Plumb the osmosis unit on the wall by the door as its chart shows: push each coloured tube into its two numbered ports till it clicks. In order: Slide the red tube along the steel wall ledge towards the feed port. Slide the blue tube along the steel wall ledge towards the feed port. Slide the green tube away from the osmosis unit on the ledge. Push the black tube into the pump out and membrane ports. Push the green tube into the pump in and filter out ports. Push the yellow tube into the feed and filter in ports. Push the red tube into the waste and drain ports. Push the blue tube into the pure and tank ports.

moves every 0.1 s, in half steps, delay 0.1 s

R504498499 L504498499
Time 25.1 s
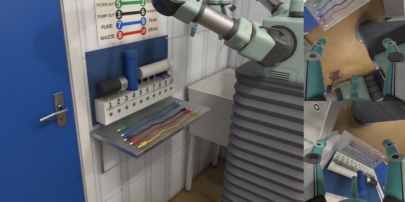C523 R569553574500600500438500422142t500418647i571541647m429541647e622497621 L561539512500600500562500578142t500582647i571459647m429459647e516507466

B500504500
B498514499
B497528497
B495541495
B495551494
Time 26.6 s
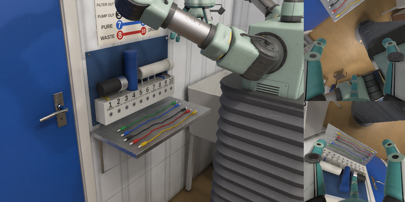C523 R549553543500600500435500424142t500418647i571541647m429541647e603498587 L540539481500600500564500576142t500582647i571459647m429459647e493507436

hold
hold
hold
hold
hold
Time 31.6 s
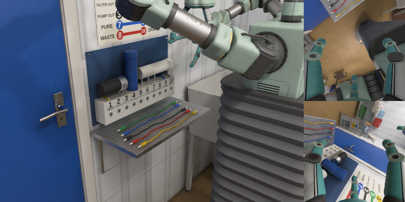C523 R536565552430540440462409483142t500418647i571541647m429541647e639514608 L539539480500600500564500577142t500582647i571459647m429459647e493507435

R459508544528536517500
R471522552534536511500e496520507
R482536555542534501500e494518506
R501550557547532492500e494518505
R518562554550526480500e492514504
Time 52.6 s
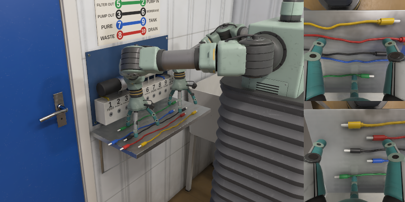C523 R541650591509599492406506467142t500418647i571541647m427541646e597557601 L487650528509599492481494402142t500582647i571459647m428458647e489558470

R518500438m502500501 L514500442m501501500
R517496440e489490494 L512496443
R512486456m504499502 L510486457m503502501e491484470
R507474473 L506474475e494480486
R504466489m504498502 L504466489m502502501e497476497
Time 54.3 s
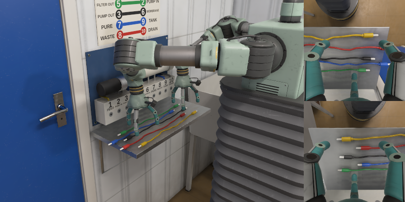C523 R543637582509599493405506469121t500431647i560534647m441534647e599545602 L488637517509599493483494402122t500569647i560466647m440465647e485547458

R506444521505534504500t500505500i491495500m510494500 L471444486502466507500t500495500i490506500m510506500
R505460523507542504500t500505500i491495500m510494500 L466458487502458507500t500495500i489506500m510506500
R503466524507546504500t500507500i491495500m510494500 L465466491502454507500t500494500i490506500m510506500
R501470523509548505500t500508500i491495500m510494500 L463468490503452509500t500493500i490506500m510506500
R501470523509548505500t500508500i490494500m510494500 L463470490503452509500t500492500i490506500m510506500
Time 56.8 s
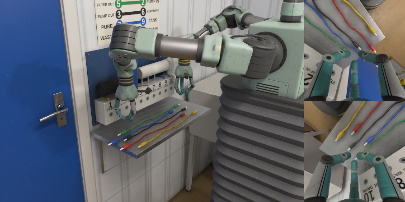C523 R540632588500600499413500549020t500481646i515509647m485509646e600539603 L476632517501600501562500422024t500520646i517490646m483490646e485541455

R482556477497542503500i501501500 L519556521503456499500
R485558481499538502500 L517560518503462499500
R490566486499528502500e476558488 L515566513503472499500
R494570492 L510570507501482498500
R499566496499508502500e493574496 L507564504
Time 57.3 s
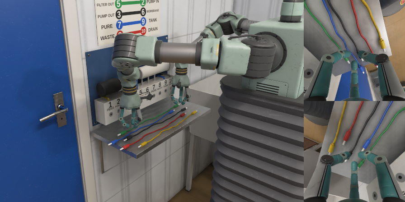C523 R537644584498600498428500569023t500480647i517510647m483509647e595547600 L479644521502600503580500440024t500520646i517490646m483490646e485549460

R501554498 L504554501500496500500
R503538499 L502538501
R504524499 L503524499
hold
R503504499
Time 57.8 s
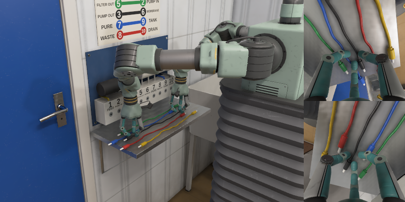C523 R536653584497600497430500571023t500480647i517510647m484509646e595555600 L479653522502600502582500442024t500520646i517490646m483491646e486555462

Rm499501500
hold
hold
Rm498501501
Rt500499500 L504502499m499499501
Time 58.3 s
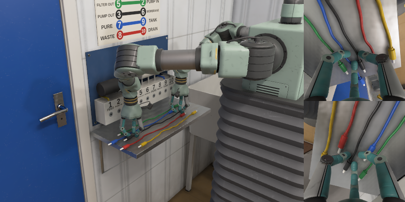C523 R536653584497600498430500571023t500481646i517510647m484510646e595555600 L479653522502600503582500442024t500520646i517490646m483490646e486555462

hold
hold
hold
Rt500500501i498499500m499501502 Lt500499500i499501500
Rt500504500i496497500m503499501 Lt500496500i496502500m503502501
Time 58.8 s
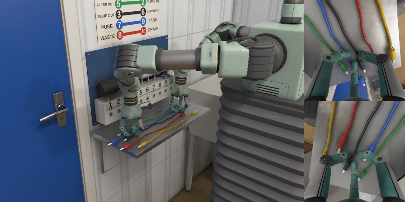C523 R536653584497600498430500571023t500480646i517510647m483509646e595555600 L479653522502600503582500443024t500520646i517490646m483490646e486555462

Ri496497500
Rt500505500i495497500m504498500 Lt500496500i496502500m504502500
Rt500504500i495497500m504498500 Lt500495500i496502500m504502500
Rt500504501m504498501 Li496502500m504502500
Rt500505500m504498500 Lt500495500i496503500
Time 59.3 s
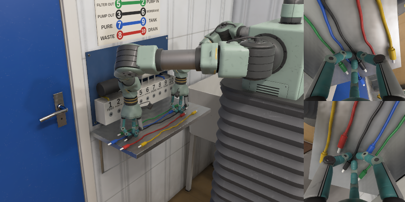C523 R536653584497600498430500571011t500486646i511506647m488507646e595555600 L479653522502600502582500442013t500514647i512493647m487492646e486555462

Rt500502499i496498498m502499499 Lt500497500i498501500
Rt500510495i486491492m512493493 Lt500491496i490506494m509506495
Rt500517491i478487485m519488487 Lt500484491i481512487m518511488
Rt500520489i476485482m521487484 Lt500480488i476514482m522514483
R502496501m518488486 L501496498i479513484m520513485
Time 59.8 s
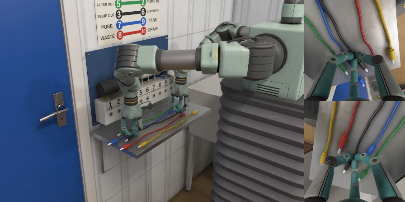C523 R536653584497600497430500571001t500488646i507504646m497505643e595555600 L480653522502600502582499442002t500511646i504495644m493495644e486555462

R504488499t500519489i478487483m515488488 L503486499
R504472499 L503470499i484513486
R505452497t500518490i478487484 L503452497
R505446497m514489488 L506446495
R506450495i479487484m514489489 L506450495
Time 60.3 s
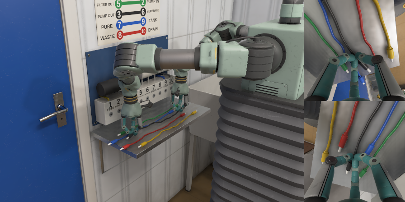C523 R536650584497600497430500571001t500488646i507504646m497505643e596551601 L479649522502600503582500442001t500511646i503495644m493496644e485551461

R505466497t500517490i479488485 L505464497
R503480499m513489490 L503480499
Rt500517491i480488486
hold
Rt500516491i481489486m512490490
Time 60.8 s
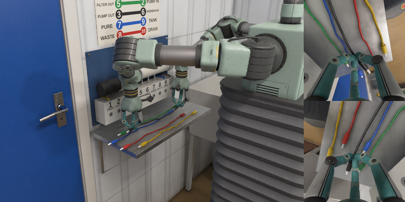C523 R537644584497600497430500571001t500488646i507504646m497505643e597548601 L480644522502600503582500442001t500511646i503495644m493496644e485549460

Ri481489487m511490491
Rt500515492i482490488m511491492
Ri483490488m510491492
Rt500514492
Rm509491493
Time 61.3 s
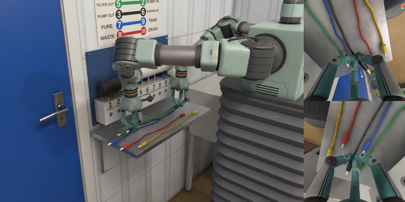C523 R537644584497600497430500571001t500488647i507504646m497505643e597548601 L480644522502600503582500442001t500511646i503495644m493496644e485548460

Rt500514493i484490489
hold
Rt500516492i481489487m512490491
R501494496500496500500t500519489i477487483m515488488 L504492499500506500500
R500488494500490500500t500520489i477486482m516488487 L509488499502514501500
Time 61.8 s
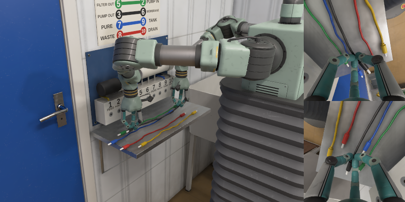C523 R537644584497600497429500571001t500488647i507504646m497505643e597548601 L480644522502600503582500442001t500511646i503495644m493496644e485549460

R497480489500480500500i477486482m516487487 L513478500502528501500
R495472484499472502500 L517472499502538501500
R494468479499466502500 L521466500503546499500
R492466479499464502500 L523466501503550499500
R490466478499462502500 L523466501504552499500
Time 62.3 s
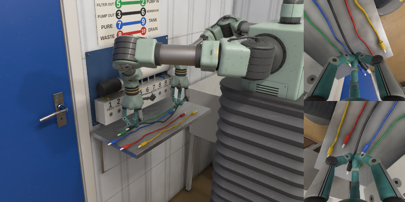C523 R535641581497600497420500560001t500489647i507504646m497505643e597547601 L482640522503600503568500427001t500511646i503495644m493496644e485547458

R488468477499462502500 L520468502504552499500
R486474477499462504500 L519474506504552499500
R485480474499464504500 L518480510503550499500
R483486474499464504500 L519486514503552499500
R481490473499464502500i477486482 L518490516503552499500
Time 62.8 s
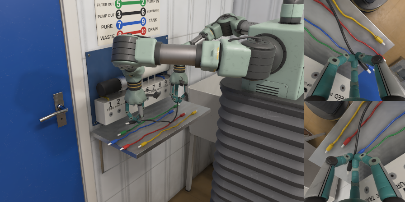C523 R532636577496600495407498536001t500489647i507504646m497505644e595546600 L486636523505600504537502407001t500511646i503495644m493496644e485547456

R479490472499462502500t500520488 L518492516504552499500
R479492472501462503500 L518492516504552499500
R480492471499462504500 L518492516504550499500e503510522
R480492471499462504500 L518490516504552501500
R479492472499464504500 L516490516504550501500
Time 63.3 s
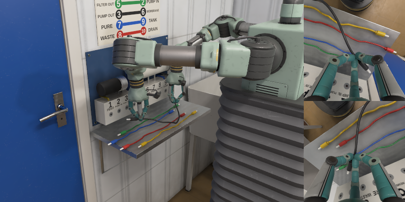C523 R528635572496600494401497514001t500489647i507504646m497505644e591548597 L488635526507600504506504400001t500511646i503495644m492496644e485548458

R479492472499464504500 L516490516504552501500
R477492474501464503500 L515492517503552499500
R478490478501462503500 L511492518503552499500
R474490483499462502500 L506490521503552499500
R472488489499462504500 L501488523504552499500
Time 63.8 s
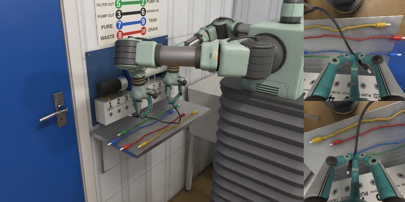C523 R523633567496600493401495489001t500489647i507504646m497505644e587549594 L491633529509600504472506404001t500511646i503495643m492496644e486550461

R473488493499462504500 L498488525504550501500
R472488495499464504500 L498488525504552501500
R472488495499464502500 L498488525502550501500
R470490497499464502500 L497488524503550499500
R467492504501466503500 L487492527503546499500
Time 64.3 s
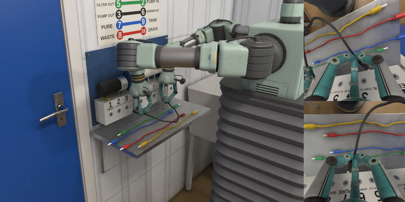C523 R517632566496600491406494465001t500489647i506504646m496505644e584552591 L490632534510599502441508419001t500511646i503495643m492496644e487552465

R465496510501470504500 L480496529504540499500
R467500517501478503500 L476500528502530501500
R473502519499486502500 L479502525502520501500
R483502514 L486502517
hold
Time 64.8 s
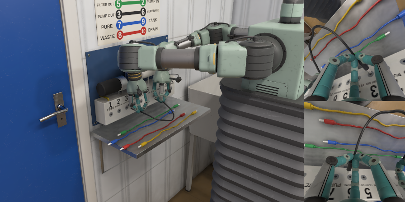C523 R511632568497600491414493450001t500489647i506504646m496505644e580555588 L486632539511599501425509435001t500511646i502495643m492496644e489555471

hold
hold
hold
hold
hold
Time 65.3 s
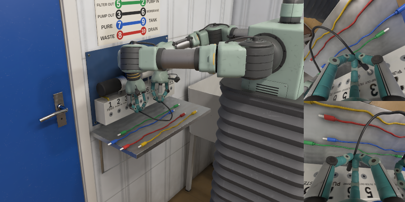C523 R510632569496600491414492450001t500489647i506504646m496505644e580555587 L485632540511599501424509436001t500511646i502495643m492496644e489555471

hold
hold
hold
hold
hold
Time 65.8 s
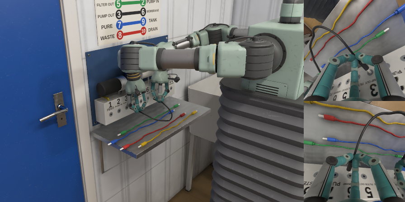C523 R510632569496600491414492450001t500489647i506504646m496505644e580555587 L485632540511599501424509436001t500511646i502495643m492496644e489555471

hold
R500498500498494499500 L501500503498504499500
R495500503498486499500 L498504506496508499500
R490502505496480499500 L496510511495510496500
R485504508496478499500 L493512515495512496500
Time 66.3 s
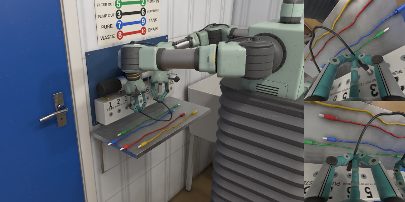C523 R509632569497599490416492447001t500489647i506504646m496505644e579557586 L485633541511599500422509437001t500511646i502495643m492496644e489556473

R484506512496482499500 L493512517
R484506512 L491510516
R484502510501494503500 L491502514503502505500
R488500511506498506500 L492496512507500511500
R493496508513500512500 L493490508515500519500
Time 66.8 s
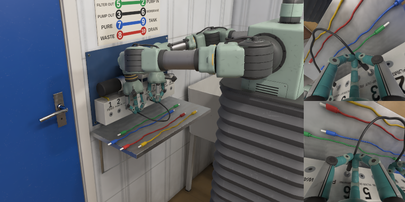C523 R506634571499599488421492439001t500489647i506504646m496505644e576559583 L483635544512599498420509441001t500511646i502495643m492496644e491558477

R499496504519500521500 L495490503519500525500
R501496503526500529500e527478534 L498492499524500529500i484513487e482486457
R504498501531500535500m517487486 L501494498526500531500
R504498499532500539500 L503498499527500534500
R504500499533500540500 L503498499529500534500
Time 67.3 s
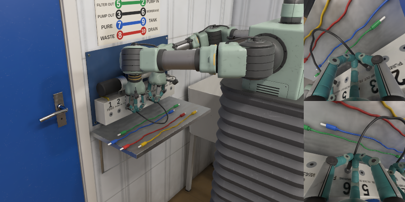C523 R505634572484599502423489437001t500489647i506504646m496505644e581556588 L482634544496599511419503442001t500511646i502495643m492496645e488556469

R504500499533500540500 L502500501533500536500
R503500499533500540500 L502500501534500538500
R504500499532500539500 L503502499533500540500
R503500499530500539500 L503502499533500540500
R500498500526500536500 L501500503531500535500
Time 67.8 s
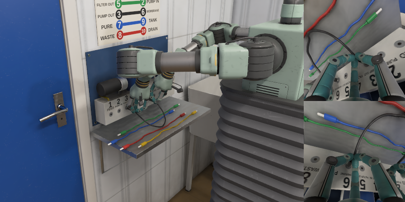C523 R505634572460589523426484434000t500489647i506504646m497505644e585555592 L482635544473591530419495442000t500511646i502495643m492496645e486559460

R497500503522500530500 L498500506526500529500
R493498510516500522500 L493498510519500521500
R488498517 L485496514
R484496522 L478494516506500506500
R481494526 L476494517
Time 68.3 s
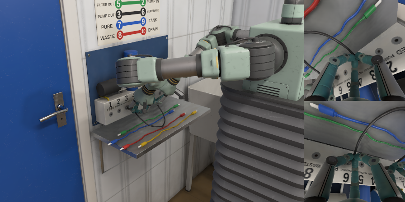C523 R504635572447579532429481432000t500489647i507503646m497504643e586559593 L481636545460581542420491441000t500511646i503495643m493497644e486563457

R482494524 L476494517
R482494524 L476494517
hold
hold
R488496517
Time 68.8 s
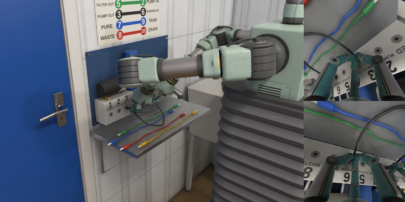C523 R503634573447579532430481432000t500489646i507503646m497504643e586559592 L480635546461581543420492441000t500510646i503495643m493497644e486563458

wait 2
Lt500496498i499504499m503501499
Lt500489494i491509493m512505493
R493496515 L487496508t500482489i483513486m519510486
R496496511 L492496506
R503498505 L500496500t500483490
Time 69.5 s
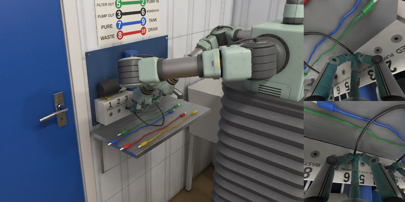C523 R503634573447579532430481432000t500489646i507503646m497504643e586559592 L480635546460581543420492441000t500510646i504495643m494497644e486564458

R506498500 L506496495
R509498497e498492499 L508496494m519510487
R512498495e498492499 L511498493
Re500498500
hold
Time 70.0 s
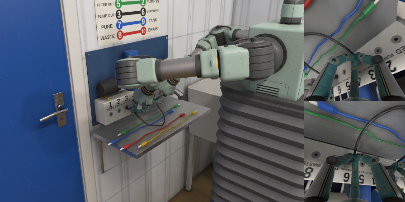C523 R504634573447578533429481432000t500489646i507503646m497504643e586558593 L481635545460581543420492441000t500510646i504495643m493497644e486564457

R507498498 Lm519510486
hold
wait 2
R503498499t500517490i480489485m514490489 L503498499t500485491i485511489m517508488
R502498501t500507495i491495493m503496496 L502498501t500494495i496505496m506502495
Rt500495499i505503499m491503502 Lt500505500i509498502m494495501
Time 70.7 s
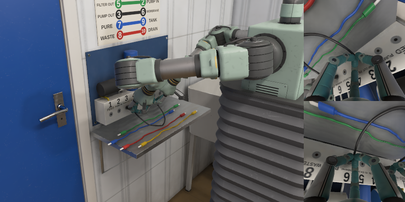C523 R504634572447578533429481432000t500489646i507504646m496504643e586559593 L481635545459581543420491441000t500511646i504495643m493498644e486564456

R502496501t500492500i510506501m486506503 L502496501t500509501i514495504m490492503
R507488498498502499500t500491501i512506502m487507504 L505488497500498500500t500510501i516494504m490492503
R512478495497504497500i513506502m493504502 L509480492499494497500t500506501i516494505m494496502
R520462490495508496500t500498500i506503501 L516462484499488496500t500501500i513495503
R530452486493512496500i501500500 L519450479499482491500i509497502
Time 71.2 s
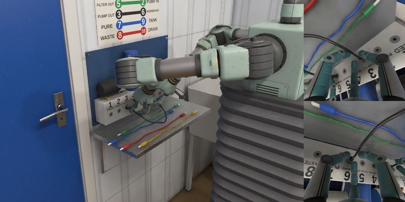C523 R505632572448579533428480433026t500479647i519511647m483510647e586557593 L482633544459581542421492439027t500521647i520489647m483490647e486562456

R537450489489518494500t500501500i498499500 L522448471498474487500i505499501
R544456495486524491500 L520452469497468482500i498501500
R546466500482528490500 L517462466498462480500i494502499
R549474505481530488500 L515470465497458478500
R549480511479532487500 L509476465497454478500i496502499
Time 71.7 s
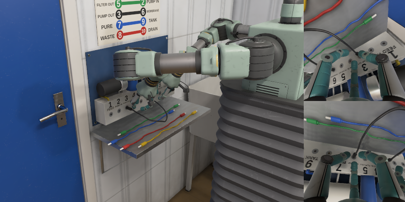C523 R513625571457584532418479447024t500480647i518510646m483510647e588549595 L485625538461586533435499424026t500520646i519489647m483490647e485556455

R546484519479532487500 L505480466497454478500
R544488527479532487500 L495486469497454478500
R539490536479532487500 L488490473497454478500
R537494541479532487500 L480494477497454476500
R536496545478532489500 L478494478497454476500
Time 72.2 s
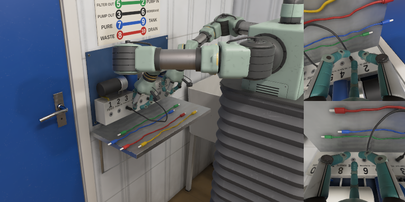C523 R522623577472592527406481470024t500480647i517510646m483510647e592545598 L483623532467593519464506407024t500520646i518490647m483490647e484551455

R535496549480532490500 L475496479497454476500
R535496549481532488500 L476496478497454478500
R535496549481532488500 L474496477497454478500
R535496547479532487500 L474496477497456478500
R535496547479532487500 L474496477497456476500
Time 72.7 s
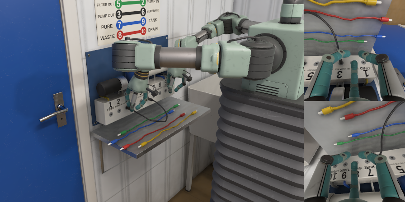C523 R529623586485597519401486494024t500480647i517510646m483510647e599544602 L478623527478597508495507400024t500520646i518490647m483490647e484549454

R535496549479532487500 L474496477497456476500
R535498549479532487500 L474496477497454476500
R535498549478532489500 L474496477497454478500
R535498547480532490500 L474496477497454478500
R535498547480532490500 L476496478498456479500
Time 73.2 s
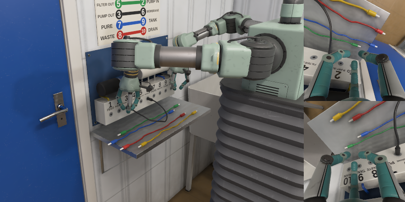C523 R535623594494600508401493514024t500480647i517510646m483510647e604544605 L474623523491600502523504403024t500520646i518490647m483490647e484548453

R532498539484526491500 L479496481497462482500
R524498531488520492500 L484498484499472485500
R515496517491512495500 L491498489499482491500
hold
hold
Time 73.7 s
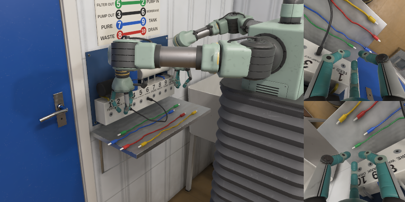C523 R539623600500600500404500527024t500480647i517510646m483510647e607544606 L471623521500600500541500409024t500520646i518490647m483490647e484548453

hold
R503498499
hold
L504498501
R497504497500506500500 L503504505500494500500
R493514496500512500500 L503512509500488500500
R483528493500524500500 L503526518501476498500
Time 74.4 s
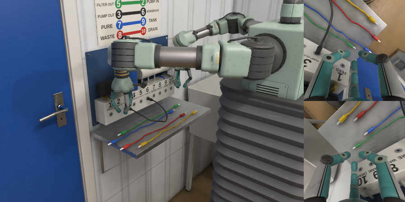C523 R538625600500600499405500531024t500480647i517510646m483510647e607545606 L471625521500600500544500410024t500520646i518490647m483490647e484548453

R477538493500532500500 L504538527503464499500
R472546489499540502500 L504546533503456499500
R470550488497544501500 L504550535503454499500
R468552488497544503500 L504552535503452499500
R468552488497544503500 L504552535503452499500
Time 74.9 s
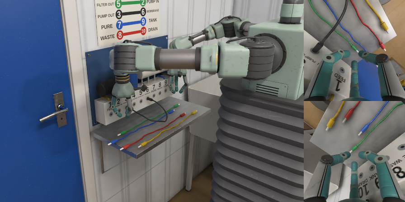C523 R532634598499600498416500555024t500480647i517510646m483510647e600550603 L471634528502600501568500426024t500520646i518490647m483490647e485553460

R470556488499542502500 L506556533503454499500
R474558490499538502500 L505558531503460499500
R482566492499528502500 L505566523503470499500
R489570494499518502500e472550476 L504570514500480500500
R495566496 L504566508e517544533
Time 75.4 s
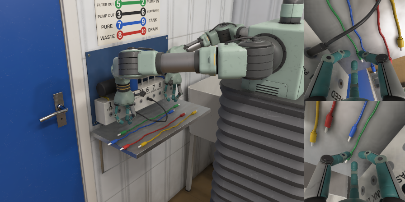C523 R528645597498600497429500570024t500480647i517510646m483510647e595558599 L471645533502600503582499443024t500520646i518490647m483490647e488561467

R501556498 L502556501
R503540499 L503540499
R503526499 L503524497
R503512497 L504512499502500501500
hold
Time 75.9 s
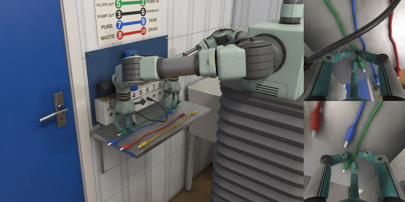C523 R527653597498600498430500571023t500480647i517510646m483509646e593563597 L471653533502600502583500444024t500520646i518490647m483490646e489565469

hold
hold
Rt500504500i497498500m503499500 Lt500496500i496502500m503502500
Rt500505500i496498500m504498500 Lt500495500i495503500m504502500
Rt500505500i496498500 Lt500495500
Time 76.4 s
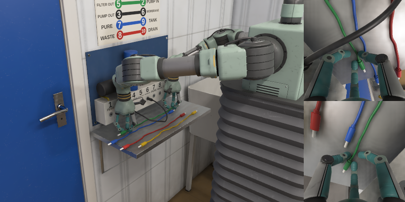C523 R527653596497600498430500571017t500484646i515509647m485508646e593563597 L471653533502600503583500444017t500516646i514492647m486492646e489566470

Rt500505500i496497500m503498501 Lt500495500i495503500m503502501
Rt500505500i496497500m503498501 Lt500495500i495503500m503502501
Ri496497500m504498500 Lt500495500m504502500
R503504499t500501500i498499500m502499500 Lt500498499i498501499m502501499
Rt500508496i489494494m509495495 L503504499t500491495i488507493m510506494
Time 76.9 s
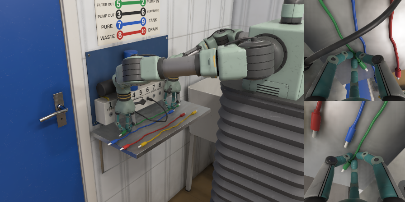C523 R527653596497600498430500571010t500488647i512507647m489507647e593563597 L471653533502600503583500444010t500513647i510494647m489493647e489566470

Rt500515492i481489488m517490489 Lt500484491i480512486m518511488
Rt500520489i475485482m522487484 Lt500480489i475514482m522514484
Rt500519489i476486483 L501500498
R504494499m517487486 L503494497i482513485m519512486
R508486496m512488489 L504484495i483513486
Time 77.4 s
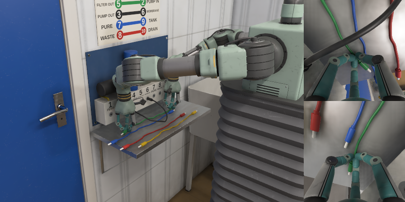C523 R527653596497600498430500571001t500490646i509505646m499506642e593563597 L471653533502600503583500444001t500511646i503495644m493496644e489566470

R516468490 L512468487
R523452482 L521452481
R528448477 L529448476
R529454476 L529454476
R522470484 L521470481
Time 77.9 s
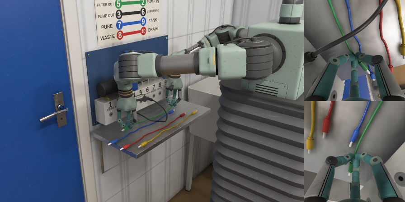C523 R531647594497600498430500571001t500490646i509505646m500506642e596557601 L475647530502600503583500444001t500511646i503495644m493495644e487560464

hold
hold
hold
L503496499
hold
